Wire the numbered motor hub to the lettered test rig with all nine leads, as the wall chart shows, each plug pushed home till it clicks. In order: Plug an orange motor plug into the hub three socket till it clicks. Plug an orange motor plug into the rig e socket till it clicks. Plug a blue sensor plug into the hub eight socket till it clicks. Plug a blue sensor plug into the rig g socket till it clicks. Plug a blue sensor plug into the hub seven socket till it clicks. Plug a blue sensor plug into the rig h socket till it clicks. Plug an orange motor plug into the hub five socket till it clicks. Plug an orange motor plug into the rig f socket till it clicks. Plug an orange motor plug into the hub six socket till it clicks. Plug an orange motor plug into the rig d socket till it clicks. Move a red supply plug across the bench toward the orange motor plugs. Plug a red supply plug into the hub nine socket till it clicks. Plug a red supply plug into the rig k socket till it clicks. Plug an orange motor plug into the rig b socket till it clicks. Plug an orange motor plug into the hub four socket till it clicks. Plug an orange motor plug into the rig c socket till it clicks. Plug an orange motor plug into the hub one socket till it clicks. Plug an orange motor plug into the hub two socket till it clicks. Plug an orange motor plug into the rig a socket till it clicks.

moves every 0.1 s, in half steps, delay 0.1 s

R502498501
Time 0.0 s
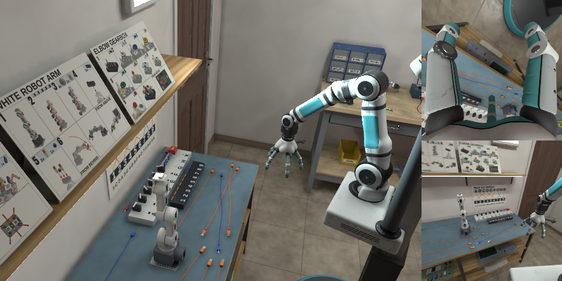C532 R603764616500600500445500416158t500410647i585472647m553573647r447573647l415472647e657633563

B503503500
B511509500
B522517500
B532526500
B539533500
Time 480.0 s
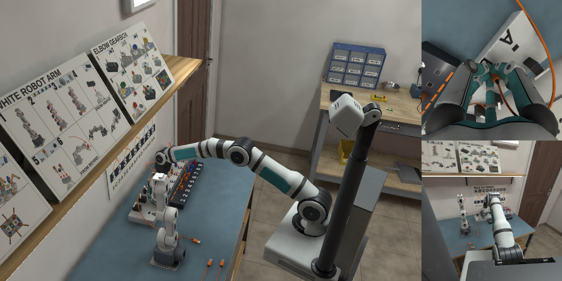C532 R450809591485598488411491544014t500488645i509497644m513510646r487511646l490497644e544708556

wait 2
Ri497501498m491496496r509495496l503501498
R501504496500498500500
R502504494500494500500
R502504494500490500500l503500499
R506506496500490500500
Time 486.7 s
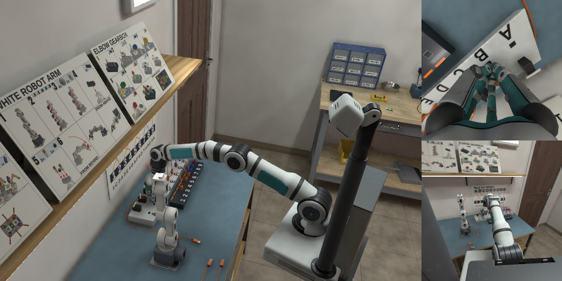C532 R445807593487598486404492528016t500491648i510497649m504508648r481525646l492500650e541716558

Ri492503494l511501495
Ri492503495m497494496l511501495
Rm496493496l508500497
Rt500505497r501499500
hold
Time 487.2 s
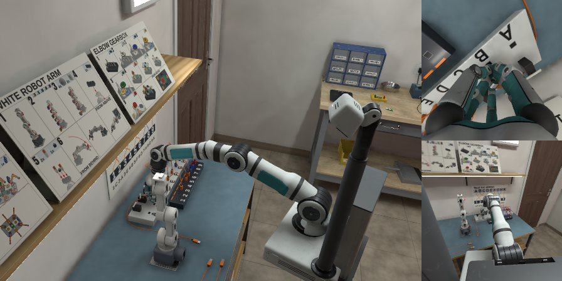C532 R446807593487598486404492528013t500492647i510498648m504509648r484522645l493502650e541716558

Rl509500496
Rt500504497
Ri492502496l509501496
hold
R504500500i493503496
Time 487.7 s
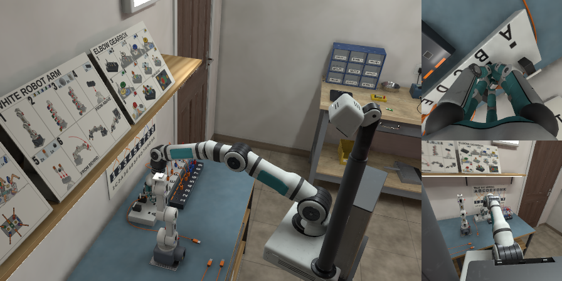C532 R446808593487598486404492528013t500492647i510498648m503508648r485521645l493502650e541716558

R504502500
R504504500m496493496l508501496
R504508500
R507510498
R507512498
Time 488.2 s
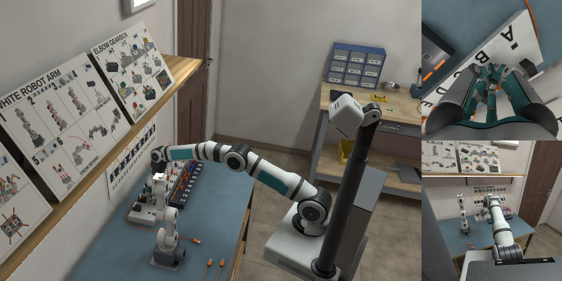C532 R446810592487598486404492528012t500492647i510499648m502508648r485521645l492502650e541716558

R504510500t500504498l508500496
R504510500t500500499i497501501m499495502r499501502l503499499
R504508500t500502499i495502501m498495501r501499501
R504510500r501498501
R505512498r502496500
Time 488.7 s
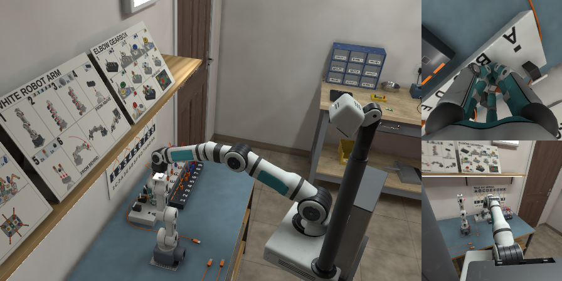C532 R447811592487598486404491528013t500491647i511499651m503509651r485521646l493502650e541717558

R503514497t500502499i495502498r502497500
Rm498495498r503496500l501498500
hold
Rm499495498r503496500
Rr503496500l500498500
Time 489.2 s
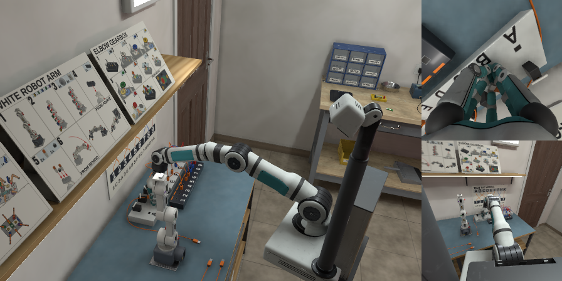C532 R447811593487598486404491528010t500491647i511498652m503509651r488517647l494502650e541717558

Rt500500498i495502497m498494497r501499499l500498499
Rt500501497i491504494m495491495r503497497l504499496
Ri491504495m496491495l504499497
Rm497492495
R506512496i493504496m497493496r502498499
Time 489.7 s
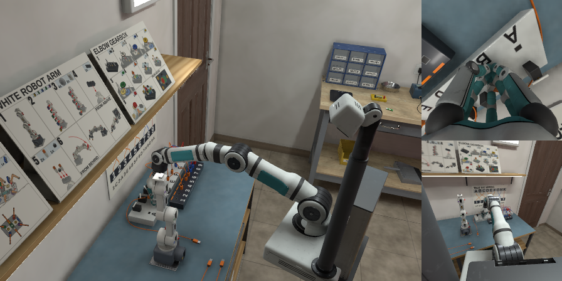C532 R446812593487598486404491528007t500490645i509498651m502507650r489514645l493501648e541717558

Rm498494496
R506508496m498494496l504499498
R506500496m498494496
R507488494499500502500m499494496l503499498
R508474495t500503499i494505496
R510462497500500504500i494505496
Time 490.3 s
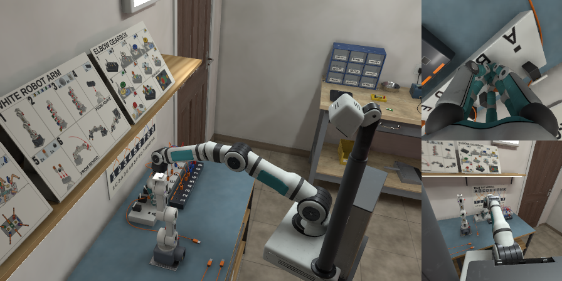C532 R447811592486598486404491528007t500490645i510497650m502506650r489514645l492499649e542713557

R511460498502500507500
R515458495502500507500i494504496l504499498
R515458495503500510500m498493497
R515462495503500510500
R516464493503500510500i494504497
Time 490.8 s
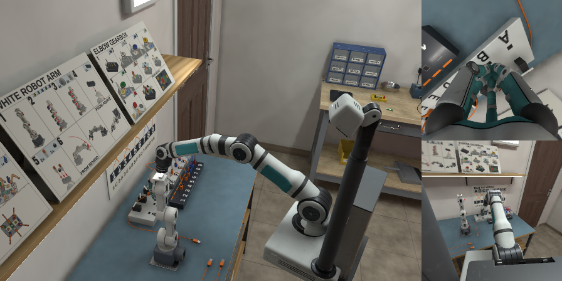C532 R450800591479597488405483528007t500490646i510498650m502507649r490514645l492500648e548700555

R515470495502500507500i495504497
R512474496502500507500m497494496
R509486499
R504492500l504500498
hold
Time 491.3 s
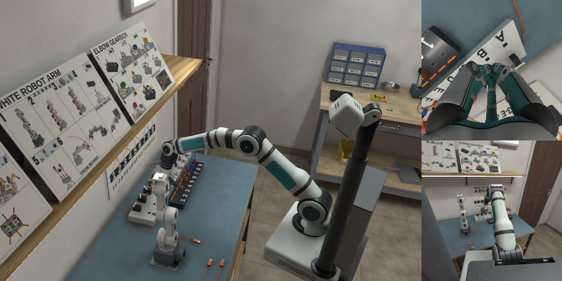C532 R452794590474596490406477527007t500490646i510498650m502507649r490514645l492500648e552693553

Rm497493497
R504498500
R508498495499496497500t500498500i500502498m500497499r500501500l499498500
R518498488498490495500t500487501i513498500m508508501r496506501l486494502
R529500475495484492500t500480500i526494499m517521500r493510501l475490499
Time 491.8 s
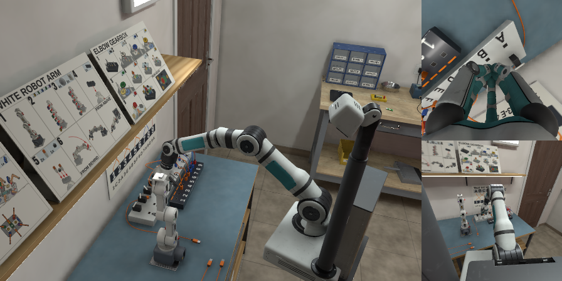C532 R453794589476596488406479525008t500489646i511498649m502508649r489514645l491499648e552693553

R537502465494478489500t500479500i526493498m517522499r493510501l475491498
R544506457492474486500t500487500i516494498m512515497l484494498
R549510450491472484500i506497498
R553512447490470481500t500499500i500498499m502501498l499499500
R555512446489468483500i498499500r499501500l501500500
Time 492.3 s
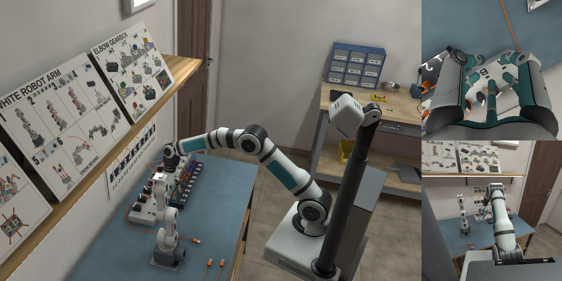C532 R465797576494597477400494501048t500467646i535491647m519527647r482525646l467490647e552691551

R555512446489468483500t500501500i498499500
R555512446489470483500i498500500l502500500
R555514446489470483500i498500500m500499500
R556516449487470484500
R556518449487470484500i498500500
